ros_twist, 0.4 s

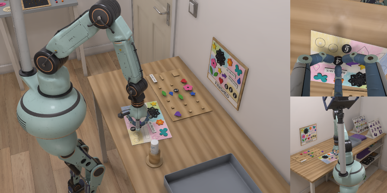R 214 -344 834, 1 0 -100, 65 76 0, 22, tips 0 -20 132, 16 8 133, -16 8 133. Base. Camera -444 -1228 1968, 47 60 -65, 78 -63 -1

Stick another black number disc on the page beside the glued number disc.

twist: {linear: {x: -0.045, y: -0.018, z: -0.033}, angular: {x: 0.00, y: 0.00, z: 0.00}}
gripper: {position: 0.019}
thumb: {thumb_x: 0.000, thumb_y: 0.000, thumb_z: 0.000}
index: {index_x: 0.000, index_y: 0.000, index_z: 0.000}
middle: {middle_x: 0.000, middle_y: 0.000, middle_z: 0.000}
cmd_vel: {linear: {x: 0.000, y: 0.000}, angular: {z: 0.000}}
